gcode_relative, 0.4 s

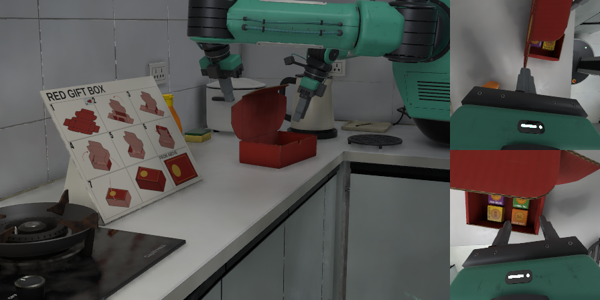R 551 -81 126, 30 13 -95, 37 -93 -1, 62. L 629 156 198, 2 -37 -93, -100 -7 1, 0. Base. Camera -484 1497 400, 63 -75 -20, -77 -64 0

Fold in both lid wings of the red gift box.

T1 G91 G1 X17.0 Y-41.4 Z44.0 A0.9 B-1.5 C29.0 S62.2
T2 G91 G1 X0.4 Y-0.8 Z0.0
